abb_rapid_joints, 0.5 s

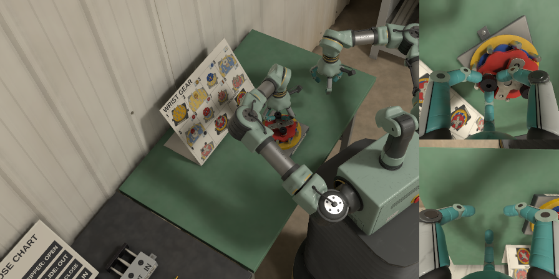R joints 104 40 -94 101 -116 112 122, 500 -201 125, 0 0 -100, 14 99 0, 56, tips 0 -35 137, 31 18 137, -31 18 137. L joints 109 12 -112 87 -95 88 -116, 518 27 84, 0 0 -100, -93 -37 0, 29, tips 0 23 131, 18 -11 131, -20 -11 131. Torso joints 304. Base. Camera -390 770 1676, 51 -24 -82, -56 -82 -11
T_ROB_R: MoveAbsJ [103.6,39.9,-94.4,100.6,-115.9,112.4,121.6], vmax, fine, tool0;
T_ROB_R: g_MoveTo 55.5;
T_ROB_R: Set_thumb [0.0,-35.5,137.4];
T_ROB_R: Set_index [31.4,18.1,136.9];
T_ROB_R: Set_middle [-30.8,17.8,137.3];
T_ROB_L: MoveAbsJ [109.2,12.4,-112.0,86.9,-95.4,88.3,-116.4], vmax, fine, tool0;
T_ROB_L: g_MoveTo 28.8;
T_ROB_L: Set_thumb [0.0,22.6,131.5];
T_ROB_L: Set_index [18.4,-11.5,131.1];
T_ROB_L: Set_middle [-19.8,-11.4,131.4];
Set_torso [304.5];
Set_base [0.0,0.0,0.0];

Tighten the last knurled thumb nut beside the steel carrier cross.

T_ROB_R: g_MoveTo 55.1;
T_ROB_R: Set_thumb [0.0,-35.5,137.3];
T_ROB_R: Set_index [31.5,18.2,136.8];
T_ROB_R: Set_middle [-30.9,17.9,137.4];
T_ROB_L: MoveAbsJ [107.9,12.9,-109.9,87.0,-98.0,90.4,-42.4], vmax, fine, tool0;
T_ROB_L: g_MoveTo 29.0;
T_ROB_L: Set_thumb [0.0,22.0,131.5];
T_ROB_L: Set_index [17.7,-11.0,130.9];
T_ROB_L: Set_middle [-19.9,-10.5,130.2];
Set_base [0.1,-0.1,0.0];
